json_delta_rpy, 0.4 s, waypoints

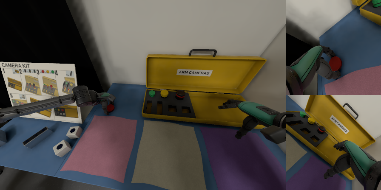R 438 -287 868, 21 5 -98, 96 15 21, 96, tips 15 -12 123, 21 106 124, 4 106 125, -13 107 122, -28 104 102. L 517 272 775, 0 0 -100, -100 -9 0, 62, tips 15 -8 125, 24 -86 126, 6 -86 125, -10 -40 66, -21 -39 60. Base. Head 8 30. Camera 190 13 1208, 72 12 -68, 14 -99 -3

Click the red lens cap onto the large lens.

{"right": {"position": {"x": 0.1, "y": 0.0, "z": 0.1}, "thumb": {"thumb_x": 0.0, "thumb_y": 0.1, "thumb_z": 0.0}, "index": {"index_x": 0.0, "index_y": -0.1, "index_z": 0.0}, "ring": {"ring_x": 0.0, "ring_y": -0.1, "ring_z": 0.0}}, "left": {"position": {"x": -0.1, "y": 0.0, "z": -0.3}, "rotation": {"roll": 0.0, "pitch": 0.1, "yaw": 0.0}, "grip": 0.52, "thumb": {"thumb_x": 0.1, "thumb_y": -6.6, "thumb_z": 0.0}, "index": {"index_x": 0.0, "index_y": 8.0, "index_z": 0.0}, "middle": {"middle_x": 0.0, "middle_y": 8.2, "middle_z": 0.0}, "ring": {"ring_x": 0.0, "ring_y": 0.0, "ring_z": -0.6}, "little": {"little_x": 0.2, "little_y": 0.0, "little_z": 0.1}}, "base": {"forward": 0.0, "left": -0.3, "turn_left": 0.0}, "head": {"pan": -0.1, "tilt": 0.0}}
